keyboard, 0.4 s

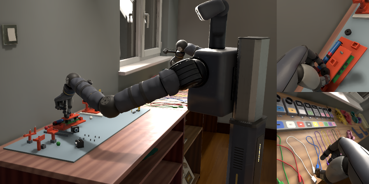R 243 340 2162, 8 100 4, -27 -1 96, 13, tips 15 27 124, 15 66 126, 7 44 74, -10 40 66, -22 39 60. L -362 477 1650, 0 100 -1, 66 0 -75, 7, tips 15 -31 124, 16 -63 126, 6 -44 71, -10 -41 63, -21 -39 57. Base. Camera 551, 0 21 98, 100 -2 0

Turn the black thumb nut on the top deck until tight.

R> x1 L> a2 r1 w1 e22 x7 middle 0 0 -3 ring 0 0 -3 little 0 0 -2
